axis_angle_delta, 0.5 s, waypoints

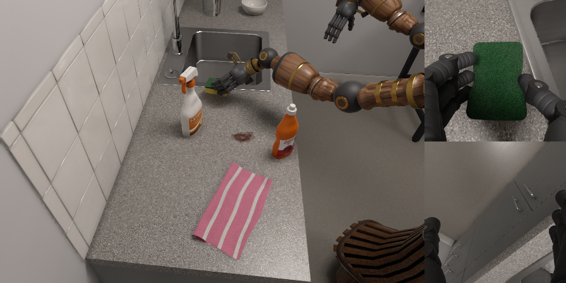R 699 -237 166, 0 0 -100, 0 100 0, 126, tips 0 -75 145, 23 74 147, 0 74 147, -23 74 147. L 838 345 76, 62 46 -64, 52 -85 -10, 51, tips 0 36 145, 23 -30 147, 0 -32 147, -23 -32 147. Camera 8 1060 878, 54 -44 -72, -63 -78 0

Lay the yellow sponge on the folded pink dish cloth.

right position: 0.0 0.0 0.0
left position: -0.3 0.5 4.5; rotation: -0.19 0.60 -0.78 7.1; gripper: 3.6; thumb: 0.0 -0.2 0.0; index: 0.0 0.1 0.0; middle: 0.0 0.2 -0.1; ring: 0.0 0.2 0.0
